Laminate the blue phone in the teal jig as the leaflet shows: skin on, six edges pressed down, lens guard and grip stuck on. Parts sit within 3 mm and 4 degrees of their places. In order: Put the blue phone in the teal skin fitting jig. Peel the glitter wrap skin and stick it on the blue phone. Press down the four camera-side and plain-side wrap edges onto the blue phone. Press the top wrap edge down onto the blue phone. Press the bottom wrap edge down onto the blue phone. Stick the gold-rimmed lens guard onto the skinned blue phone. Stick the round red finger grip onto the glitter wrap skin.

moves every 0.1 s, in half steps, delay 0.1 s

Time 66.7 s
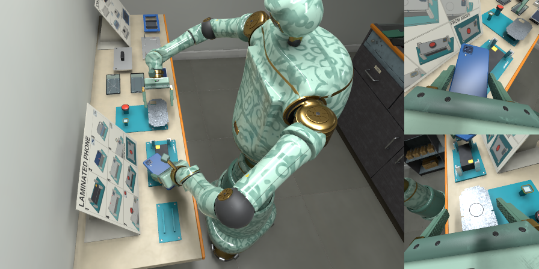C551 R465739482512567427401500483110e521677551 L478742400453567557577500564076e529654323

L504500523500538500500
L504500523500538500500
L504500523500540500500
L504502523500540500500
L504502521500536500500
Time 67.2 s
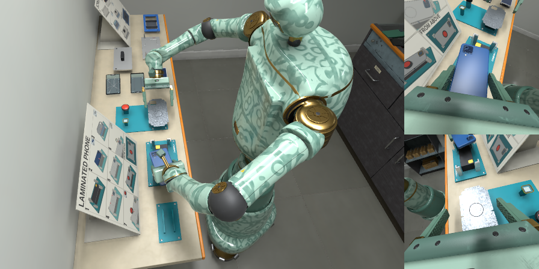C551 R465739482512567427401500483110e521677551 L478742406477567570595500532076e525656328

L503500517500528500500
L504498511500520500500
L501498504500510500500
hold
hold
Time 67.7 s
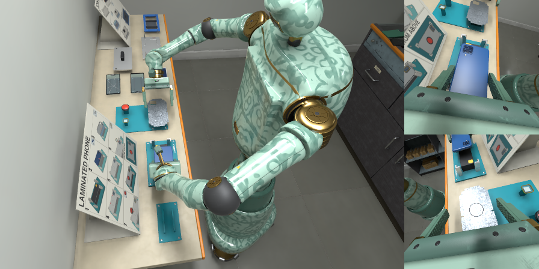C551 R465739482512567427401500483110e521677551 L479743409488567573599499517076e523657331

L502498500
L502498502
L498498510
L495500519
L492504535
L490504547498498500500
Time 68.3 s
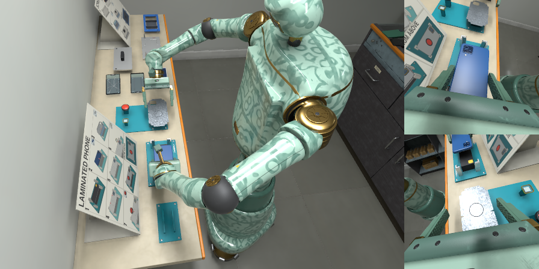C551 R465739482512567427401500483110e521677551 L478743412488567573599500517076e521658334

L490506547
L492506535
L496510522
L498512510
L500516502
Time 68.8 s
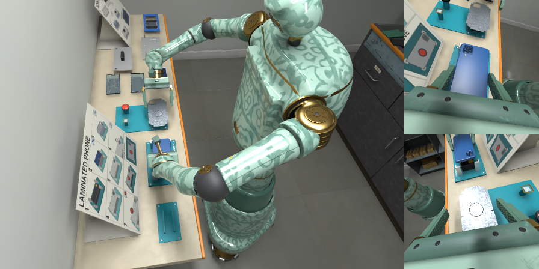C551 R465739482512567427401500483110e521677551 L476746421488568572598499518076e518660341

L502518500
L502516500
L502512498
L502508500
L502504500500500500516
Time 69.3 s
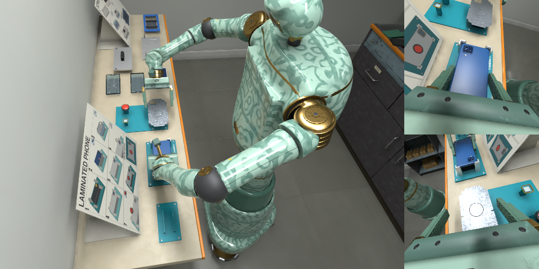C551 R465739482512567427401500483110e521677551 L476750421487568572598499518076e518664342

hold
hold
hold
L500496500
L500484500
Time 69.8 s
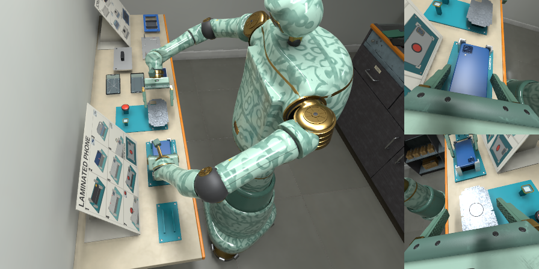C551 R465739482512567427401500483110e521677551 L476750422487568572598499518092e518664342

L500470498
L500464498
L500466500
L502478500
hold
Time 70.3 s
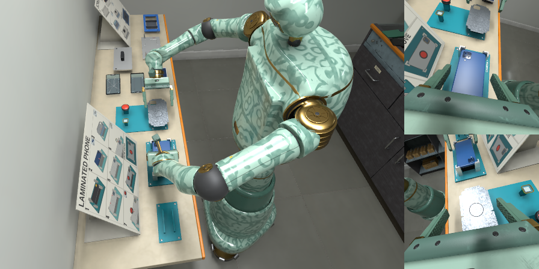C551 R465739482512567427401500483110e521677551 L476743421487568572598499518092e517657340

hold
hold
R498508500500500500489 L503496480502500500460
R496522499 L508492457502500500460
R496534497500498500500 L515486425502500500460
R495542495 L519482404504500501460
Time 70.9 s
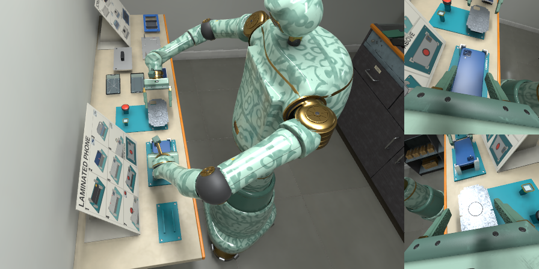C551 R465742482513567427401500483099e520679549 L477741415487567573598499518052e522656333

R496536497 L521480392506498501460
R500524500 L521482394504500501460e558490435
R500512500 L517484416504500499472e547488453
R500504502 L512488445
R500502502 L507496473
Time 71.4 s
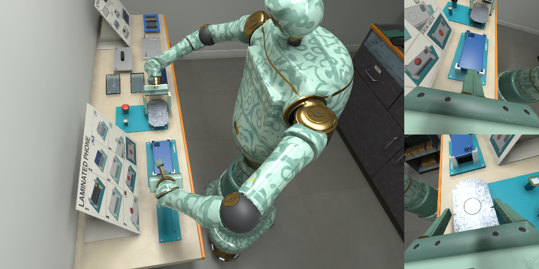C551 R464749482513567427402500482099e519682546 L482737390486564575598499519000e535654318

hold
hold
R500498500500500500489
hold
hold
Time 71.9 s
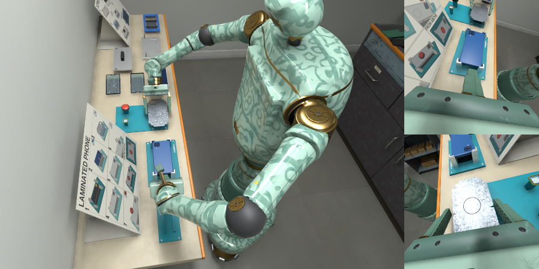C551 R463750482513567427402500483091e519682545 L482737388486564575598499519000e536654317

hold
R502498500500500500495
R500494500
R500488500
R500470500
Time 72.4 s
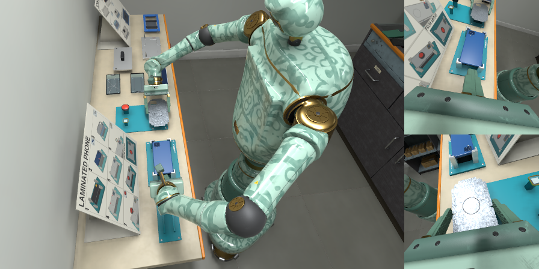C551 R464749482513567427402500483091e519682546 L482737388486564575598499519000e536654317

R502456500
R500458500
R500470500
R500484498
hold
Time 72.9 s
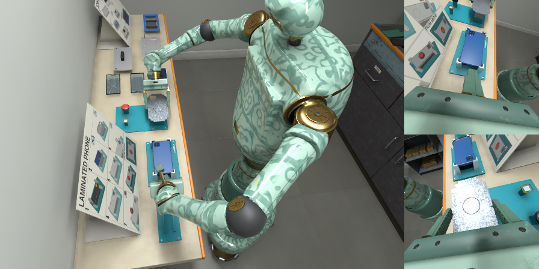C551 R464740482513567427402500483091e520678549 L482737388486564575598499519000e536654317

R502498500
hold
R500498498
R503498482
R507496463
R511494435500500502500
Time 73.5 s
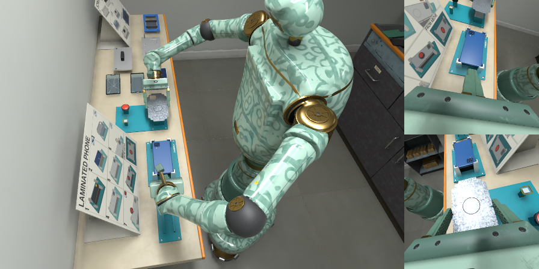C551 R464740479513567427402500482091e519678549 L482737388486564575598499519000e536654317

R516490411
R518492398
R519492394
R518496396
R518500396
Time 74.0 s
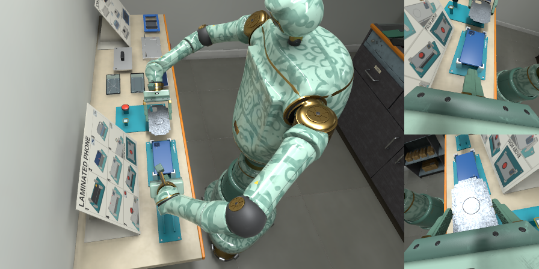C551 R469738455513567427402500482091e515683540 L482737388486564575598499519000e536654317

R520504398
R519504402
R515504424
R509502451502502500500
R504500476
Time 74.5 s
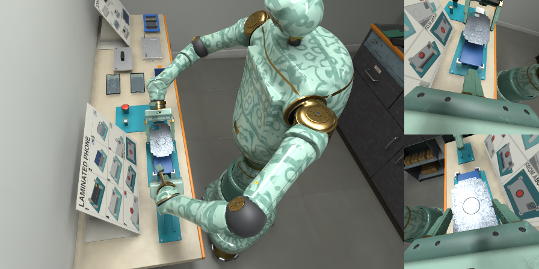C551 R473739431513567427402500482091e510688528 L482737388486564575598499519000e536654317

R501498492500500500500
hold
hold
R502500502
hold
R502500502
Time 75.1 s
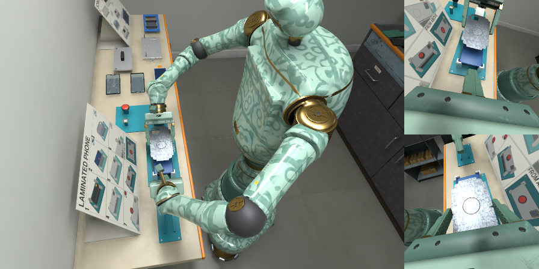C551 R473739429513568428401500483091e509688527 L482737388486564575598499519000e536654317

R502500502
hold
hold
R502502490
R504506476
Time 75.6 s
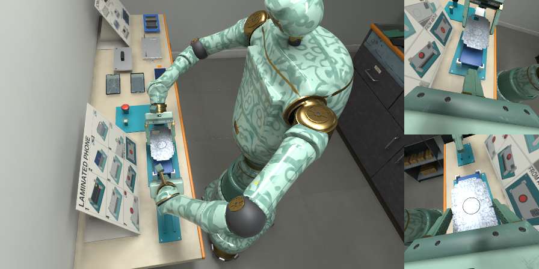C551 R474739429513568427402500483091e509689526 L482737388486564575598499519000e536654317

R507512459
R511516449
R510516455
R508514469
R503514482
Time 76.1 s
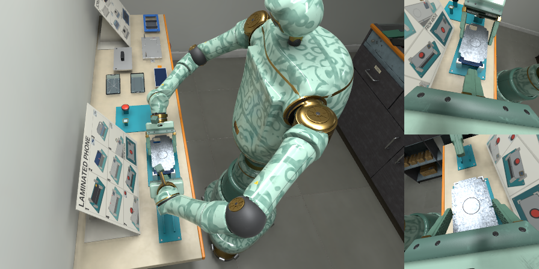C551 R476743418513568428402500483091e508692518 L482737388486564575598499519000e536654317

R501514492
R500512498
R502508500
R502506500
R502504500500500500511
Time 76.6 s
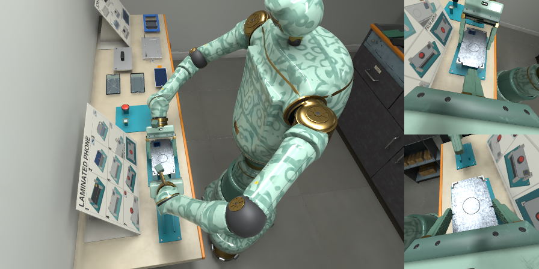C551 R475746417513568427401500483091e509693516 L482737388486564575598499519000e536654317

hold
hold
hold
hold
hold
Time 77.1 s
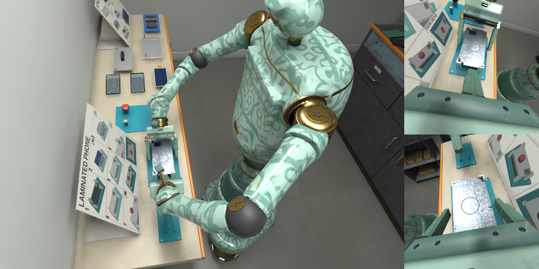C551 R476747417513568427401500483102e509693516 L482737388486564575598499519000e536654317

R500496500
R500488500
R500480502
R500476502
R500476500
R500484500
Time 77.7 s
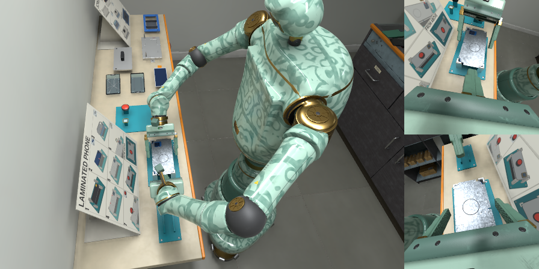C551 R476742417513568427401500483102e508691518 L482737388486564575598499519000e536654317

hold
hold
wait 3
R500498498
hold
R500498498
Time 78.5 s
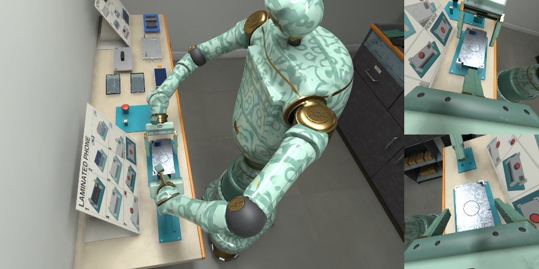C551 R475741417513568427402500483102e507691517 L482737388486564575598499519000e536654317

hold
hold
R499508504
R499516508
R498524510
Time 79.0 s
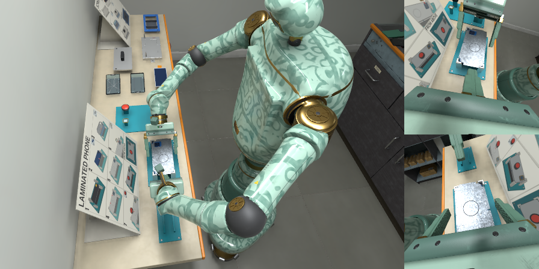C551 R475743417513568427402500483102e508692517 L482737388486564575598499519000e536654317

R498526510
R499522508
R499516506
R498508502
R496502499
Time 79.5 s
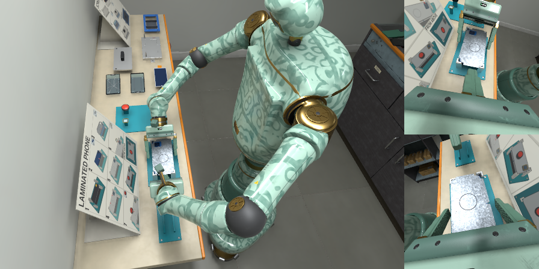C551 R474748419513568427401500483102e509693517 L482737388486564575598499519000e536654317

R494498499
R494498499
hold
R496500499
hold
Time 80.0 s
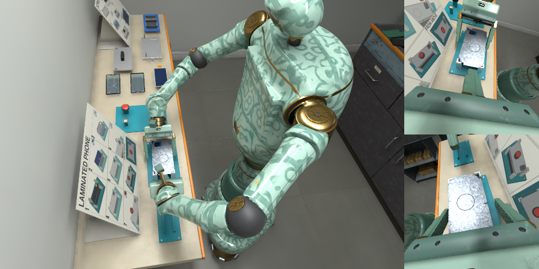C551 R473748419513568427401500483102e508693516 L482737388486564575598499519000e536654317

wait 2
R500498500
R498498500498500500500
hold
R498500500
hold
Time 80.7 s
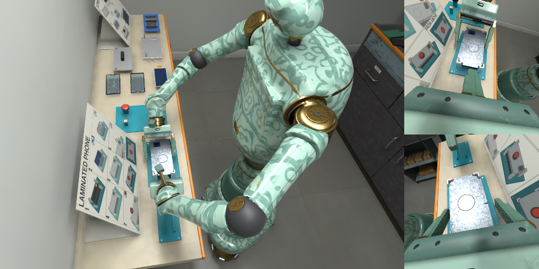C551 R472748418513567427402500483102e508693515 L482737388486564575598499519000e536654317

hold
hold
R504498501496500499500 L500498502
R508496501492500499500 L498498502
R510488500 L498498502500502500500
R511478498
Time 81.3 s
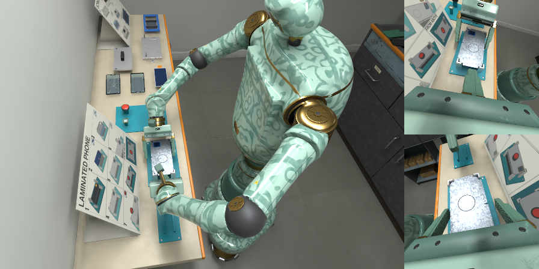C551 R473747419513564425401500483102e509694516 L481736388487564575598499519000e535654318

R511472494
R510474492498500500460
R507486495498500500460
R505496497500500500460
R504506499500500500471 L499502504
